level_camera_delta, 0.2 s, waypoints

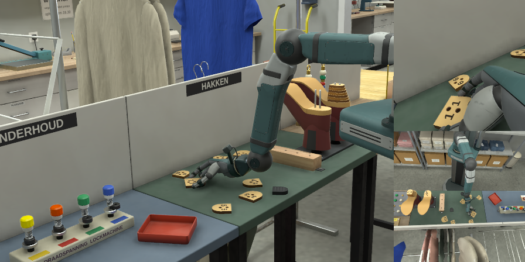R -35 628 1611, -85 50 -14, -16 0 99, 40, tips 15 8 124, 15 83 125, 6 43 68. Base. Camera 1440, -1 28 96, 100 4 0

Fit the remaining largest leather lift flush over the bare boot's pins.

R522455513500499500486t500504500i500496500m500500500 B500500500
